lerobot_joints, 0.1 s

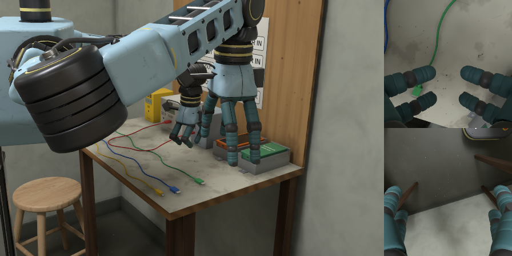R joints 154 85 -131 122 -74 107 128, 353 -353 283, 0 0 -100, 0 100 0, 112, tips 19 -66 131, 19 66 131, -19 66 131, -19 -66 131. L joints 76 45 -89 107 78 -87 -73, 441 164 73, -2 4 -100, 70 71 1, 25, tips 19 20 109, 19 -20 109, -19 -21 109, -19 21 109. Torso joints 670. Base. Camera 102 -947 520, 29 90 -32, 96 -29 2
{"right_j1.pos": 153.9, "right_j2.pos": 85.4, "right_j3.pos": -131.0, "right_j4.pos": 122.5, "right_j5.pos": -73.8, "right_j6.pos": 106.7, "right_j7.pos": 127.8, "right_grip.pos": 100, "right_thumb_x.pos": 18.6, "right_thumb_y.pos": -65.8, "right_thumb_z.pos": 131.2, "right_index_x.pos": 18.6, "right_index_y.pos": 65.7, "right_index_z.pos": 131.2, "right_middle_x.pos": -18.6, "right_middle_y.pos": 65.7, "right_middle_z.pos": 131.2, "right_ring_x.pos": -18.6, "right_ring_y.pos": -65.7, "right_ring_z.pos": 131.2, "left_j1.pos": 76.5, "left_j2.pos": 45.2, "left_j3.pos": -89.1, "left_j4.pos": 106.7, "left_j5.pos": 78.3, "left_j6.pos": -86.8, "left_j7.pos": -72.5, "left_grip.pos": 22, "left_thumb_x.pos": 18.6, "left_thumb_y.pos": 20.4, "left_thumb_z.pos": 108.7, "left_index_x.pos": 18.6, "left_index_y.pos": -20.5, "left_index_z.pos": 108.7, "left_middle_x.pos": -18.6, "left_middle_y.pos": -21.1, "left_middle_z.pos": 109.2, "left_ring_x.pos": -18.6, "left_ring_y.pos": 21.1, "left_ring_z.pos": 108.8, "t1.pos": 670.4, "forward.pos": 0.0, "left.pos": 0.0, "turn_left.pos": 0.0}

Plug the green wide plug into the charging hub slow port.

{"right_j1.pos": 153.9, "right_j2.pos": 85.4, "right_j3.pos": -131.0, "right_j4.pos": 122.5, "right_j5.pos": -73.7, "right_j6.pos": 106.7, "right_j7.pos": 127.7, "right_grip.pos": 100, "right_thumb_x.pos": 18.6, "right_thumb_y.pos": -65.8, "right_thumb_z.pos": 131.2, "right_index_x.pos": 18.6, "right_index_y.pos": 65.7, "right_index_z.pos": 131.2, "right_middle_x.pos": -18.6, "right_middle_y.pos": 65.7, "right_middle_z.pos": 131.2, "right_ring_x.pos": -18.6, "right_ring_y.pos": -65.7, "right_ring_z.pos": 131.2, "left_j1.pos": 75.9, "left_j2.pos": 35.4, "left_j3.pos": -90.8, "left_j4.pos": 102.6, "left_j5.pos": 76.6, "left_j6.pos": -86.5, "left_j7.pos": -84.3, "left_grip.pos": 22, "left_thumb_x.pos": 18.6, "left_thumb_y.pos": 20.4, "left_thumb_z.pos": 108.8, "left_index_x.pos": 18.6, "left_index_y.pos": -21.0, "left_index_z.pos": 108.8, "left_middle_x.pos": -18.6, "left_middle_y.pos": -20.7, "left_middle_z.pos": 109.2, "left_ring_x.pos": -18.6, "left_ring_y.pos": 20.8, "left_ring_z.pos": 109.0, "t1.pos": 670.3, "forward.pos": 0.0, "left.pos": 0.0, "turn_left.pos": 0.0}
